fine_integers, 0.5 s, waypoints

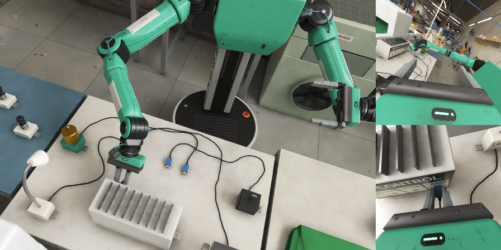R 797 -409 60, 61 -14 -78, -22 -98 0, 19. L 587 150 374, -6 -100 -8, -94 3 35, 110. Camera 1195 -249 993, -59 4 -80, -9 99 11
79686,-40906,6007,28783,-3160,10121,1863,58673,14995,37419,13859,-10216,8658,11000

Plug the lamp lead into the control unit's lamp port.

79166,-40871,7112,28790,-3166,10106,3363,58588,14992,37436,13846,-10225,8664,11000
